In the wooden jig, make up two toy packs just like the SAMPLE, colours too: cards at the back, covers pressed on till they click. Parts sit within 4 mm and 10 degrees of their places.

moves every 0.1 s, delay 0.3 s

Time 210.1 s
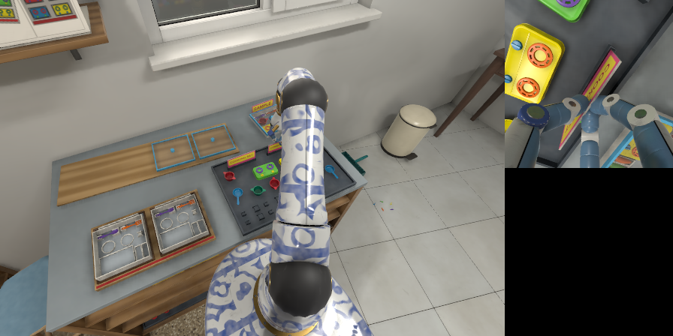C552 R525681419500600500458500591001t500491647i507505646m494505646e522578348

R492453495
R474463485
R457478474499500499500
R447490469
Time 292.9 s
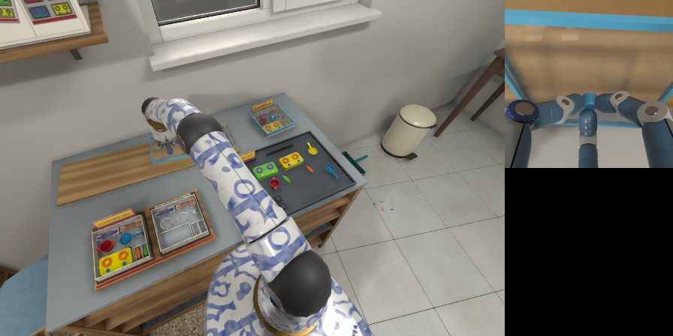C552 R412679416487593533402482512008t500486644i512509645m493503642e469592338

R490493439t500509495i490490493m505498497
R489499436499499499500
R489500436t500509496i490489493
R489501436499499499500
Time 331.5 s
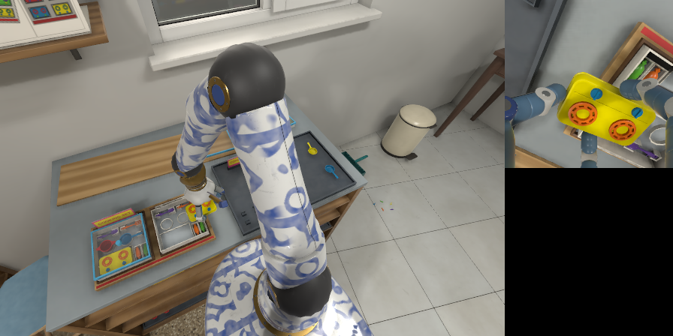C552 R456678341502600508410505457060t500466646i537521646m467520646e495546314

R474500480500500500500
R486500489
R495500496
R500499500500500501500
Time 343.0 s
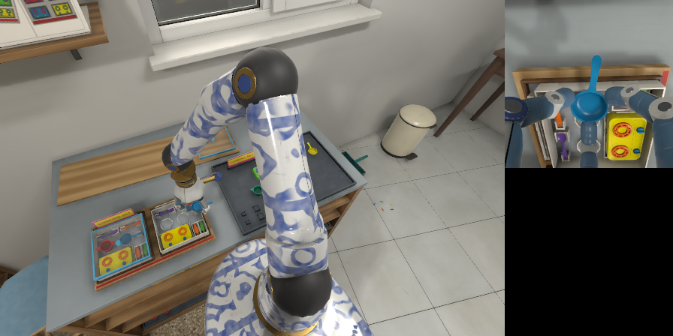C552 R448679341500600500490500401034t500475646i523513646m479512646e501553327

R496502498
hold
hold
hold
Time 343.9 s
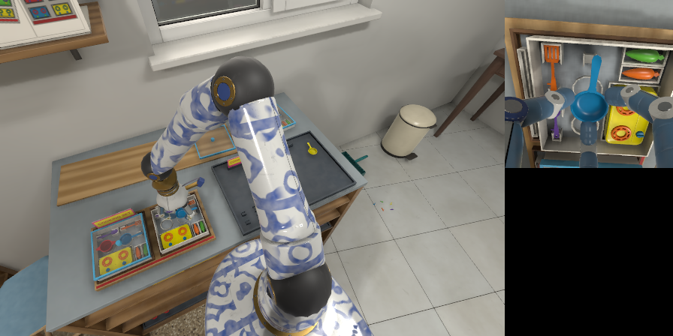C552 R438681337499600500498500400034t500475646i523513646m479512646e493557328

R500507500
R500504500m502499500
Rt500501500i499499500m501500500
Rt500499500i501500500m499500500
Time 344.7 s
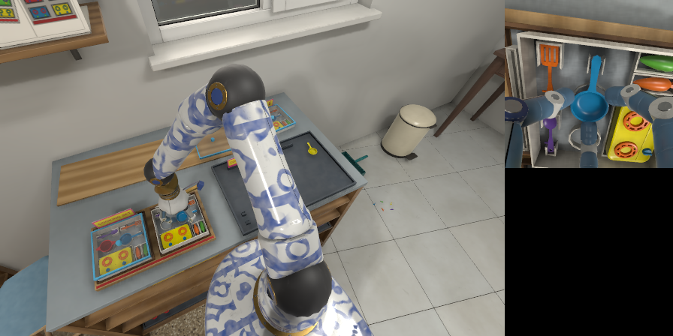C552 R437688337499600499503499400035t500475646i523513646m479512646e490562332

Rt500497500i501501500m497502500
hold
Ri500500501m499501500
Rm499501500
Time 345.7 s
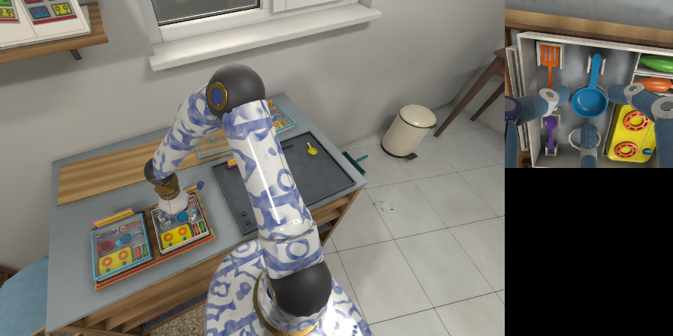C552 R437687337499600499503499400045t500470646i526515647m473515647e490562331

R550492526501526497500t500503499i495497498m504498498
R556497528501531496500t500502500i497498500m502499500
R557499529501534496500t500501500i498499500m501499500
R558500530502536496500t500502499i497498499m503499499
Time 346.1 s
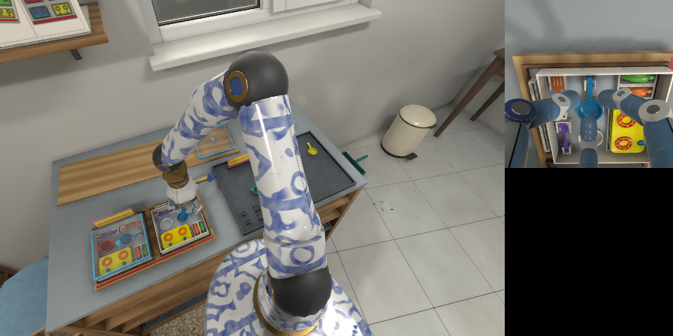C552 R448678343501600500484500401023t500481646i516510647m483510647e498555327

R558500530503536496500t500501500i499499500m501499500
R558499530504537496500t500501500i498499499m502499499
R558499529504536496500t500501500i497499499m502499499
R556500529504534496500t500501501i500500501m501500501
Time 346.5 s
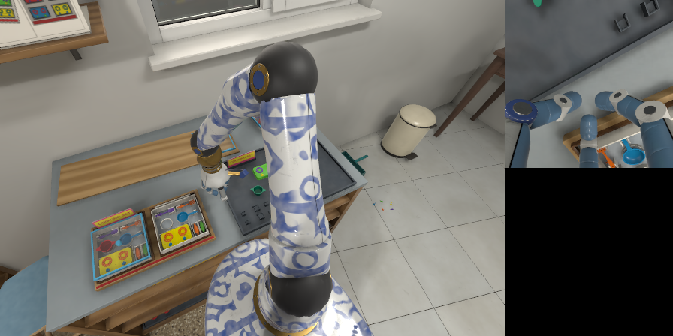C552 R473678356507600500438505422016t500483646i513508646m485509646e508551325

R553501527504530496500t500501500i499499500m501500500
R548504524504525497500t500502499i498499499m502499499
R535512518504518497500t500501500i500500499m500499500e509509511
R521518512503513498500t500500501i502501501m500500501e503512514
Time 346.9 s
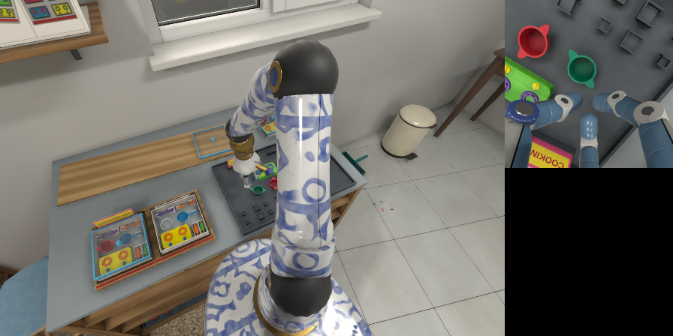C552 R497678368512599501407512464014t500484646i512507646m486508646e514550325

R510513506
R503504501501502499500
hold
hold
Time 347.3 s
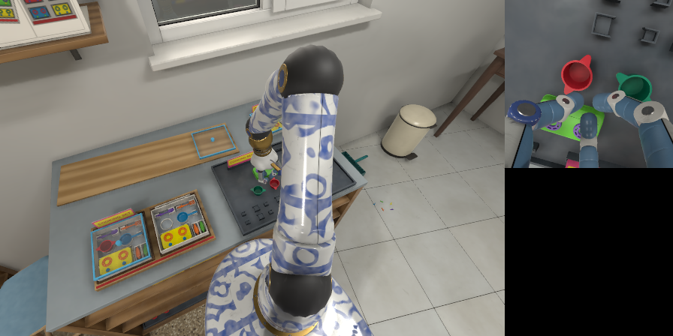C552 R510682375515599501402515488013t500485646i511507646m487507646e518554329

R503503496
R506506493500501500500
R505509494
R503512496499501501500
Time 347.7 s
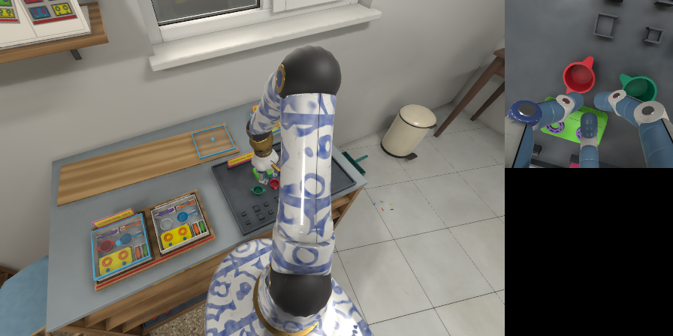C552 R511684375516599502402516490014t500485647i513507647m487508646e518554330

R502513498
R501511499500500500500
R500506499
R500502500
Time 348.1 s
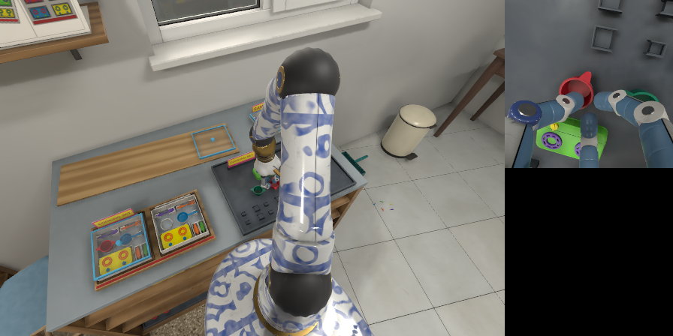C552 R513688372515599501402515491014t500485647i513507647m487508646e518556331

R500500500
Rt500503500i497498500m502499500
Rt500506500i495497500m504498500
Rm504497500
Rt500506500i495497500m504497500
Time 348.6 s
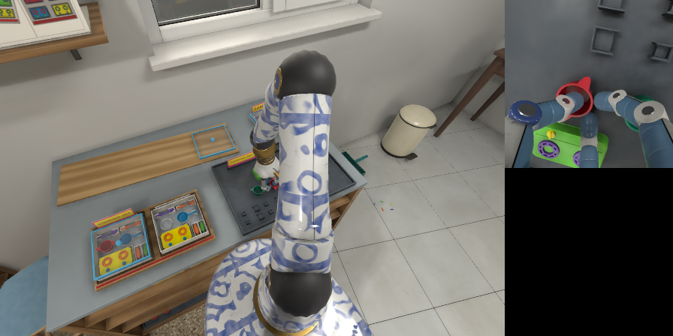C552 R513690372516599501402516491014t500485647i513507647m487508646e517558333

Rt500506500i495497500m504497500
Rt500501500i497498500m505497500
Rt500504497i495497496m504498497
Rt500506496i494496495m506497496
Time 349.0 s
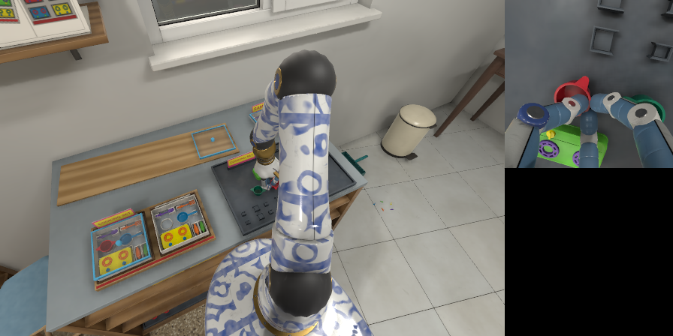C552 R513690372516599501402516491003t500491647i508505647m491505647e517558333

Rm504497496
Rt500505498
hold
hold
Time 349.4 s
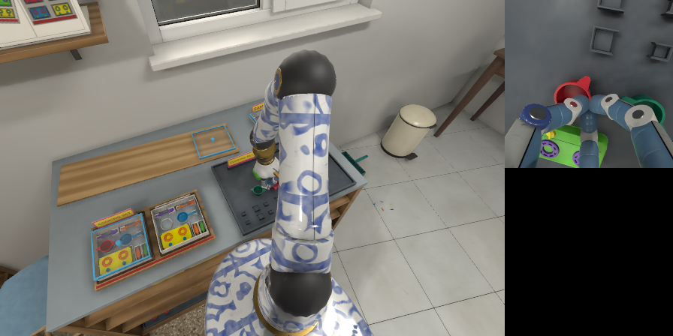C552 R513690372516599501402516491000t500493647i506504647m493505647e517557333

R500489500
R498478499500502500500i496495497
R491471496500506500500
R480470492500510501500
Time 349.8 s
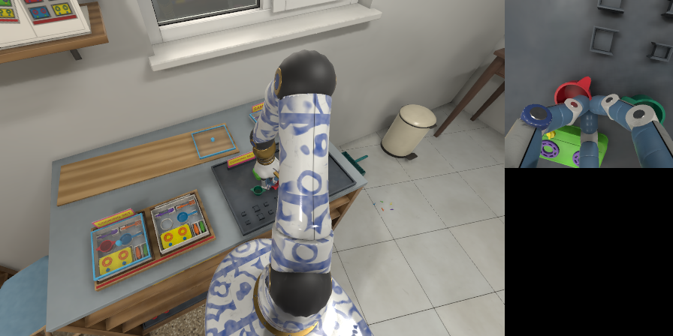C552 R513690372516599501402516491000t500493647i506505646m492505646e517558333

R464479486500514501500
R452491481500517501500
R445498479500520502500
R445500477499521502500
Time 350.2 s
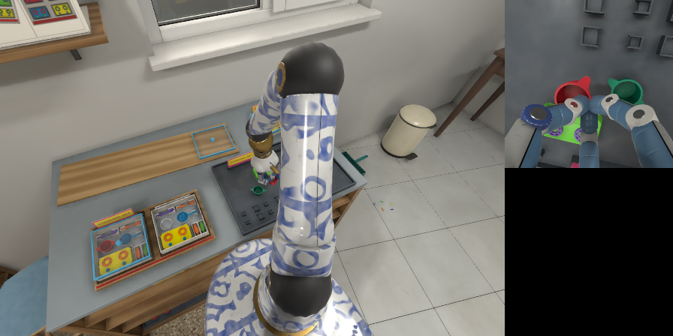C552 R510681371515599501401515497000t500493647i506504646m493505646e517551326

R445500477499522502500
R444500478499523501500
R445500478499524501500
R445500478499524501500
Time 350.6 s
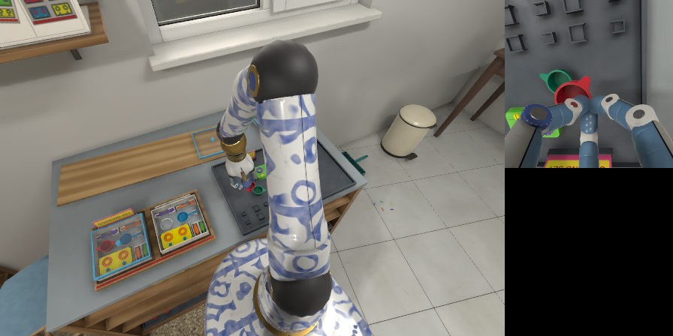C552 R487677362513599497405514527000t500493647i506504646m493505646e505549323

R445500478499523501500
R445500478499522501500
R446500478499522500500
R447500478499520500500
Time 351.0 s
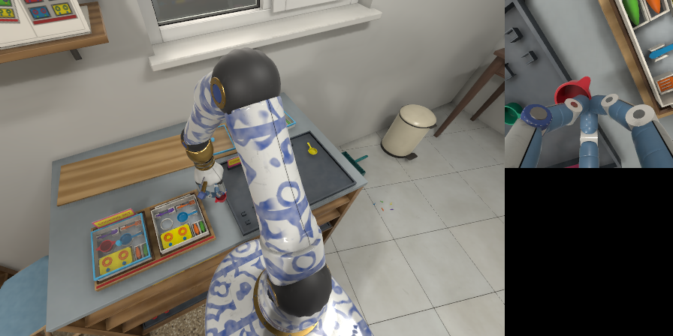C552 R463677352511599492420513559000t500493647i506504646m493505646e492551320

R450500479499517500500
R456501481499514500500
R465505486499511501500
R475507490499508501500
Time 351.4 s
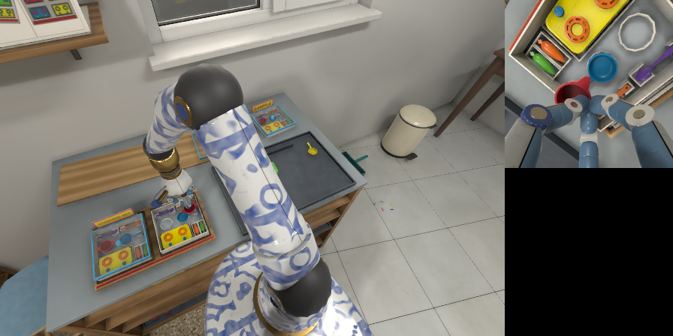C552 R440677343509599488443514581000t500493647i506504646m493505646e480555317

R487505495
R496502499
hold
hold
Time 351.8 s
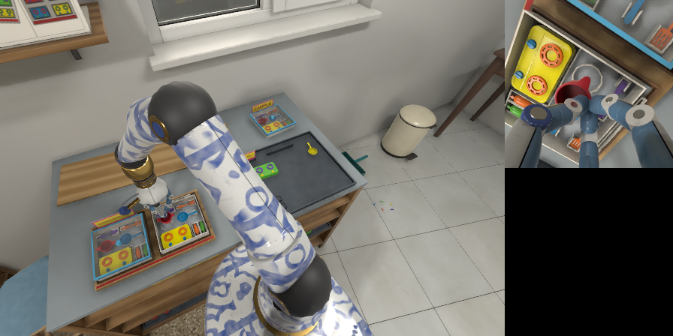C552 R424679336507599486458516589000t500493647i506504646m493505646e471560316

hold
R500507501499498500500t500505496i497495497m503497498
R499514502499495499500
R499515502
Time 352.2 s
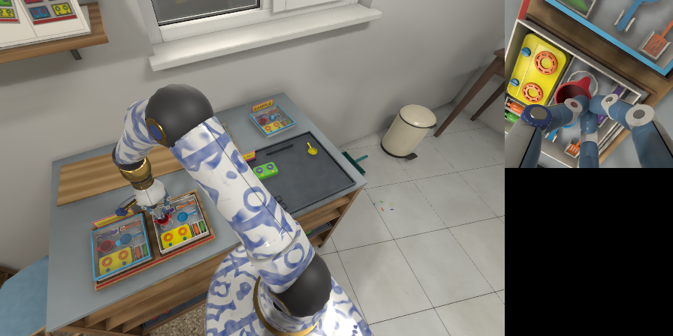C552 R423680336507599486459516590000t500493647i506504646m493505646e470561316

R499511500
R500507500
R500505500t500504499i498496499m502498499
Rt500501500i499499500m501499500
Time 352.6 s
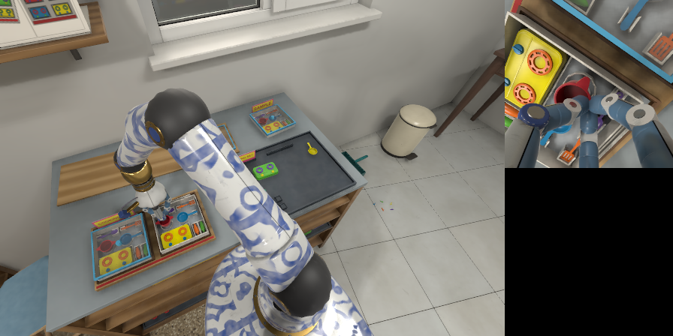C552 R423684336508599485455517588000t500492646i507504646m493504646e468564318

Rt500499500i500501500m499500500
Rt500499499i501501499m499501499
Rt500498499i502501499m498501499
Rt500498500i503501500m497501500
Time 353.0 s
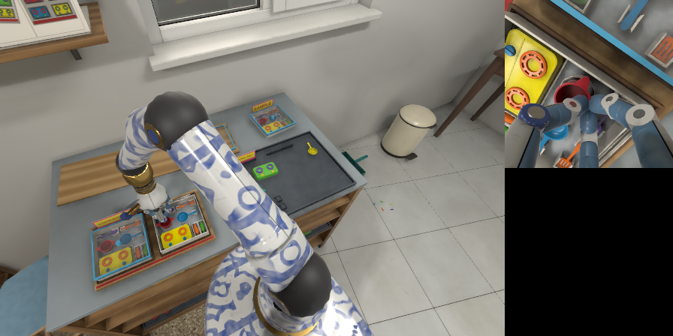C552 R423687336508599485455517588001t500492647i507504647m492505646e467566318

Rt500497500i503501500m497501500
Ri503501500
Rt500498500i502501500m499501500
Rm499501501
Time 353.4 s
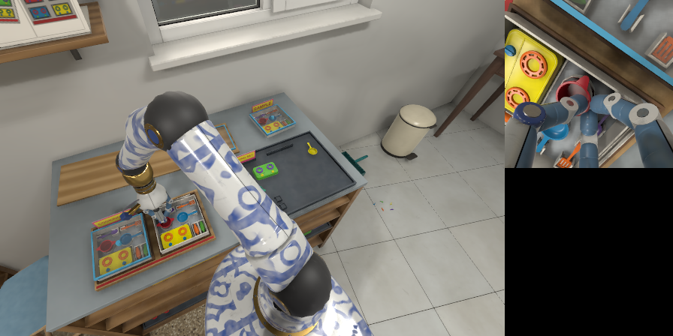C552 R423687336508599485455517588005t500489646i509505646m490505646e467566318

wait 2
R501488500t500493500i506503500m495503500
R502475502m495503500
R510469510
R520472520501500501500
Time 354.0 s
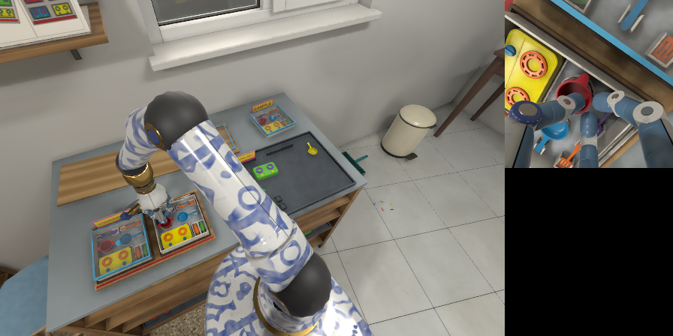C552 R423687336508599485455517588011t500487646i511507646m488507646e467566318

R531482531502501501500
R539493539503501501500
R542499543503501501500
R543500543503501501500
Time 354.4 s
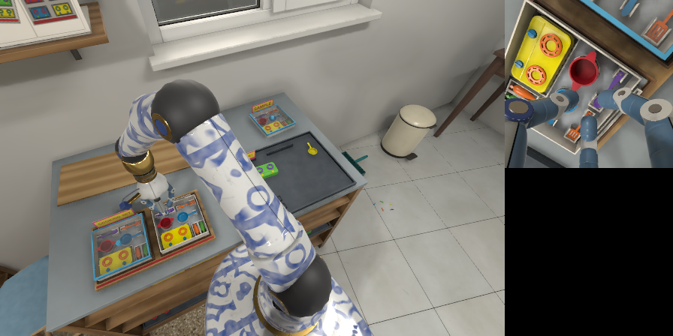C552 R427675341507599486455516588023t500480646i517509646m483510646e474558317

R543500543503501501500
R543500543504501501500
R543500543504501501500
R543500542504501502500
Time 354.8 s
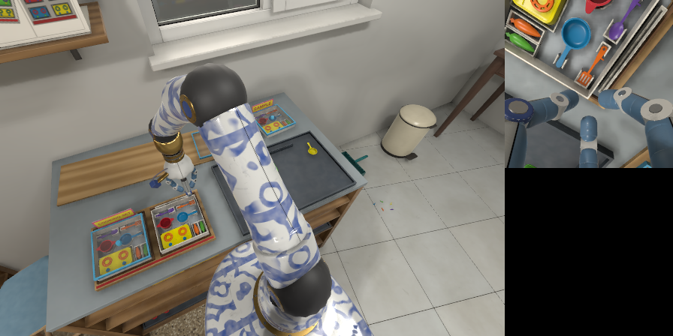C552 R444673358505599490456511589024t500480646i517510646m483510646e484556321

R543500542504501502500e526506517
R542500542
R539500539503500501500
R535500535503501501500
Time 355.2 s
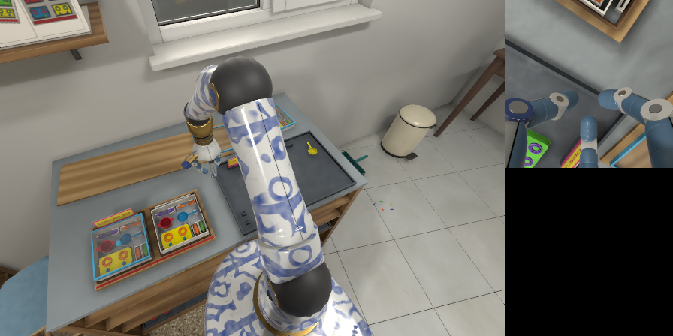C552 R463674377502600495457506590024t500480646i517510646m483510646e493557328

R529499529
R523500523502500500500
R513500513
hold
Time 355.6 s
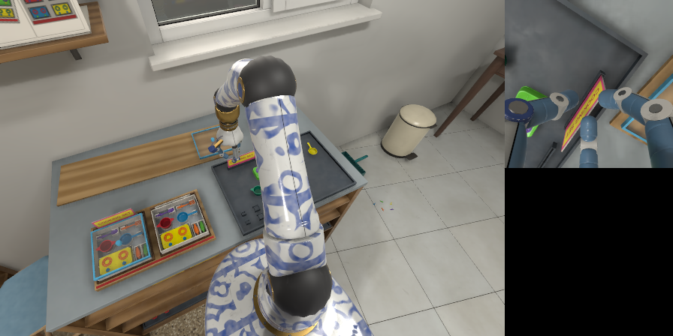C552 R479674394500600498457502590024t500480646i517510646m483510646e503561335

hold
hold
R500505500
R500511500
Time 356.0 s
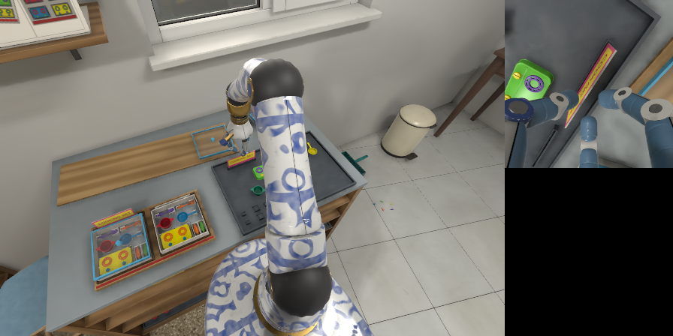C552 R485674400500600500457500590024t500480646i517510646m483510646e506563337

R500514500
R500514500
R500513500
R500511501
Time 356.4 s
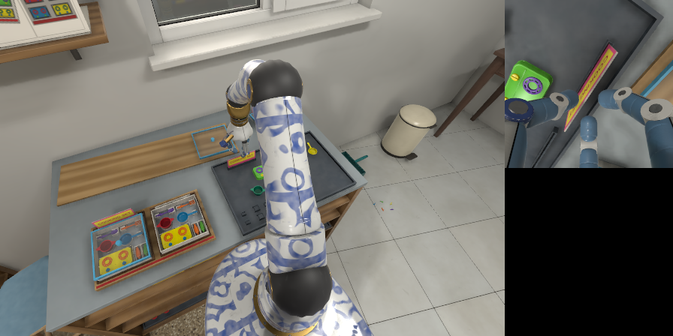C552 R485676400500600500457500590024t500480646i517510646m483510646e506564338

R501507500
hold
hold
Rt500502500i498499500m502499500
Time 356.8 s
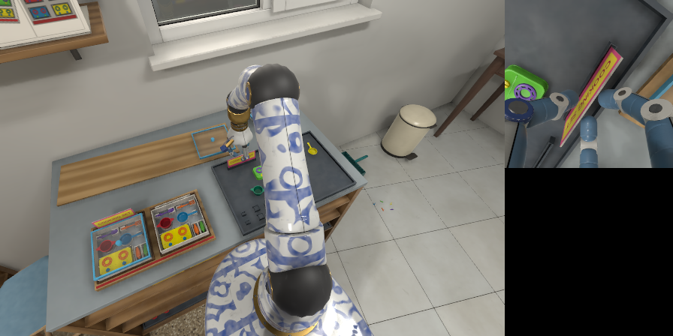C552 R485682400500600500457500590024t500480646i517510646m483510646e505567340

Rt500504500i497498500m504498500
Ri497498500m504498500
Rt500504500i496498500m504498500
Rt500504500i496498500m504497500
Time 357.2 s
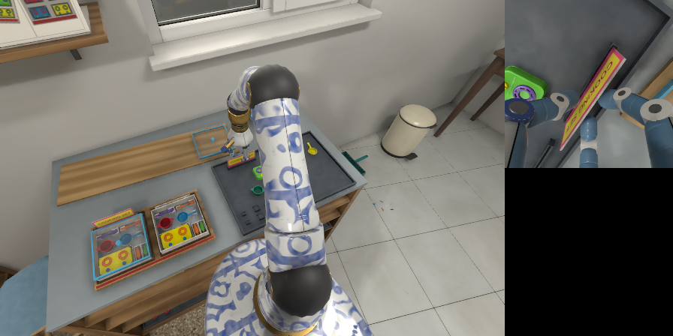C552 R486682400500600500457500590022t500481646i516509646m484509647e505567340

Rt500504500i496498500m504497500
Rt500504500i496498500m504497500
Rt500504500i496498500m505498500
Rt500504500i496498500m505498499
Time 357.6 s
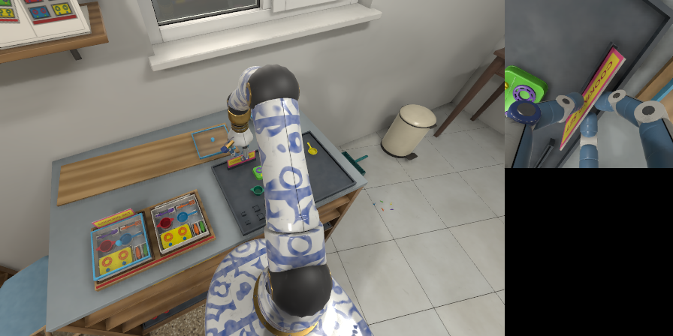C552 R486682400500600500457500590011t500486646i512507646m488507647e505567340

Rt500499500i496498500m500500499
Ri496497500
Rt500502499i499499499m502498499
Rt500506498i495497496m507496497
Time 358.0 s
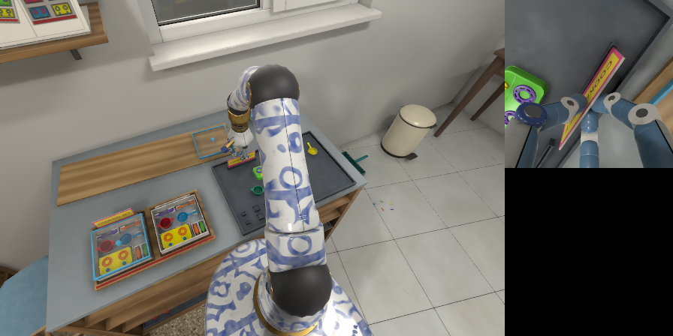C552 R486682400500600500457500590003t500490647i508505647m493505647e505567340

Rt500509496i492495494m510494495
Rt500507497
Rt500507497
hold
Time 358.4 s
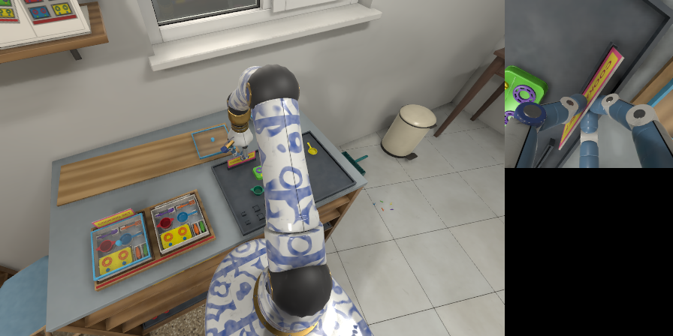C552 R486682400500600500457500590001t500490646i507504646m494504646e505567340

hold
R500489500
R498478499
R491472493
R482473486
R468483475501500499500
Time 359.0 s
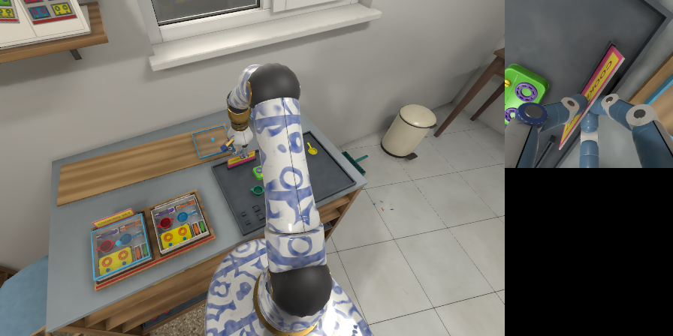C552 R486681400500600500457500590000t500490646i506504646m494504646e505566339

R457493467501500498500
R452498463500500498500
R452500462500501498500
R452500462500501498500
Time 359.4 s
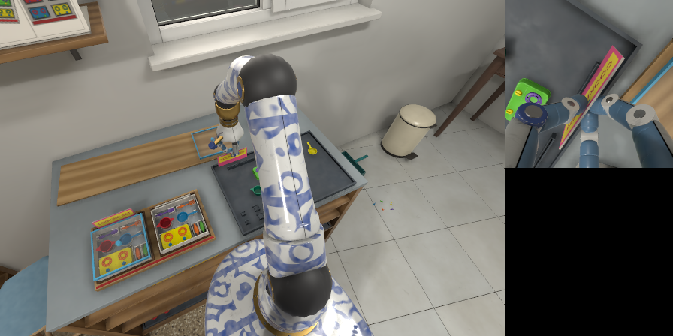C552 R478670394500600501458499591000t500490646i506504646m494504646e502559333

R451500462500500498500
R451500462501500498500
R453500463501500498500
R456500466
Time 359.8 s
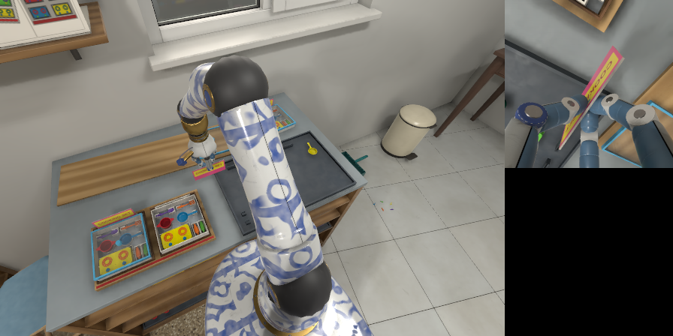C552 R455670376504600502458500591000t500490646i506504646m494504646e490555324

R460500469500500499500
R467499474
R475499480
R486500489
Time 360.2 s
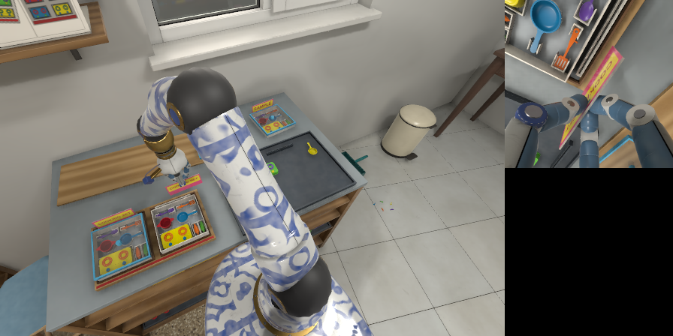C552 R435670361507600504458500591000t500490646i506504646m494504646e479555317

hold
R500500500
hold
hold
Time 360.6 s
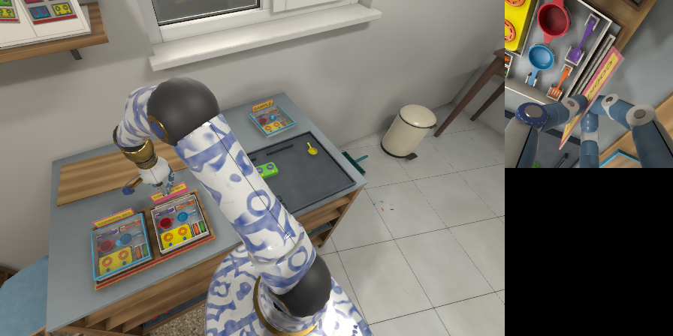C552 R426670354507600504458500591000t500490646i506504646m494504646e473557313

hold
R500504500498500499500
R500508500496500498500
R500509500
R500508500498500500500
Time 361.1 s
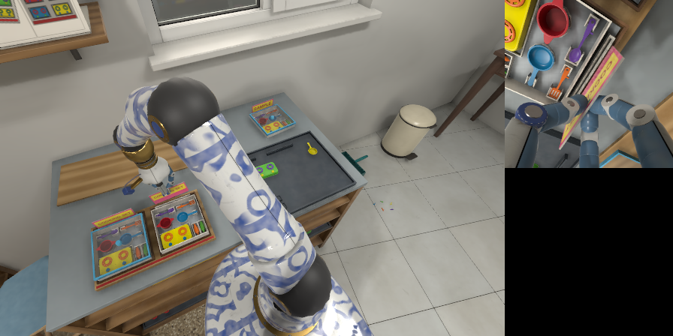C552 R426670354507600503458500591000t500490646i506504646m494504646e473557313

R500507500
R500507500
R499505499
R498503499
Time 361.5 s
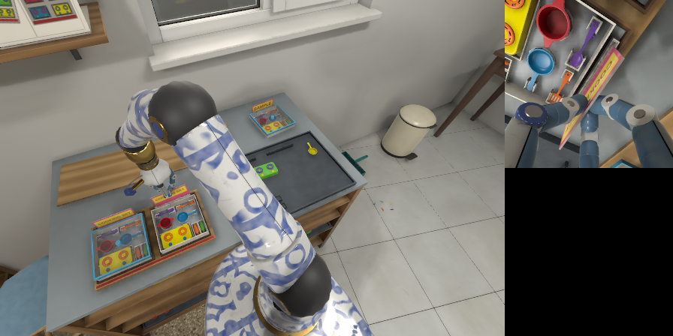C552 R426674354509600499458505591000t500490646i506504646m494504646e471560316

R499504500500500502500
R501505501499500504500
R502505501498500504500
R504505502498500503500t500505498i494497497m505496497
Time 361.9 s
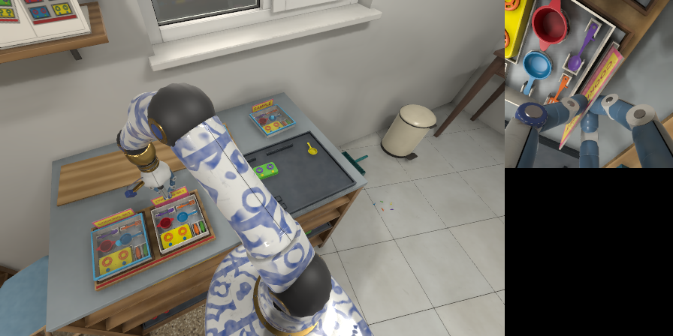C552 R426676353509600499458504591000t500490646i506504646m494504646e471561317

Rt500502499i498499499m502499499
Rt500499500i500501500m499500500
R501501500t500499500i501501500m498501500
Rt500498500i501501500m498501500
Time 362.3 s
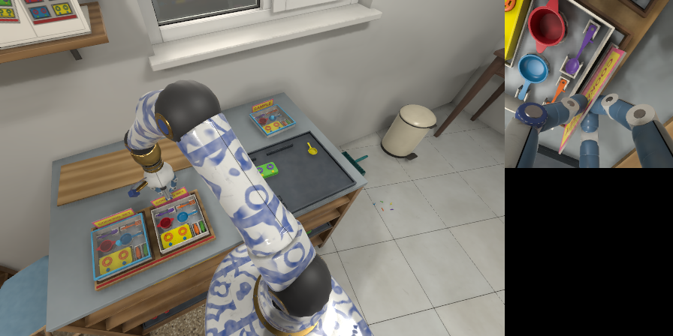C552 R426678354503600497458504591000t500490647i507504646m495504646e473561319

Rt500498500i502501500m498501500
Rt500495500i505502500m495502500
Rt500497500i505502500m495502500
Ri504502500m495502501
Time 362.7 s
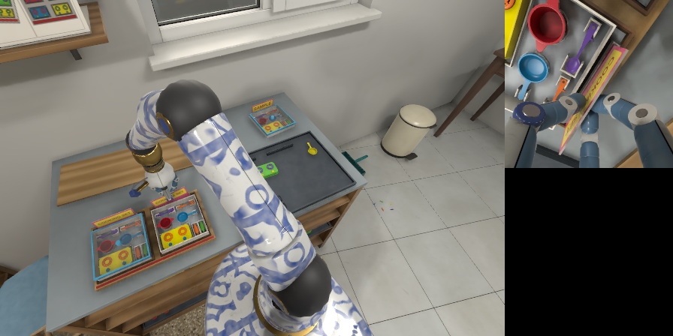C552 R426679354503600497458504591005t500488647i508505646m492505646e473561319

hold
hold
hold
R500491500
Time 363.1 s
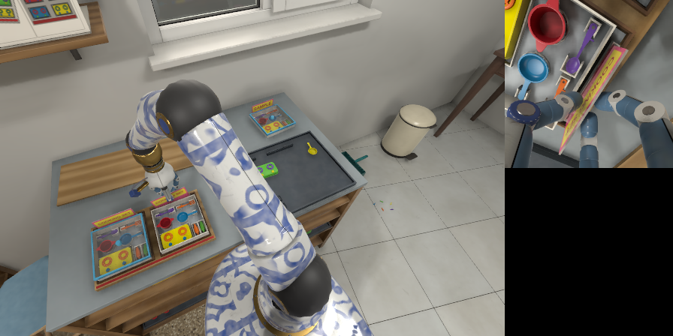C552 R426679354503600497458504591015t500484647i513508646m487508647e473561319

R501483500
R504481499502500502500
R508484499503500504500
R514489500503500503500
R519495501
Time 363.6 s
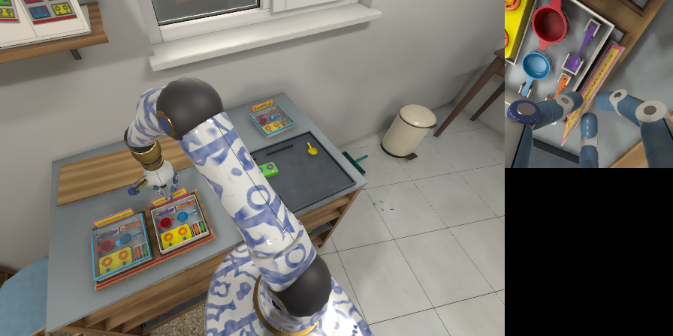C552 R426675354503600497458504591015t500484647i514508646m487508647e474559318

R516500501
R510502501
R506502500
R502501500
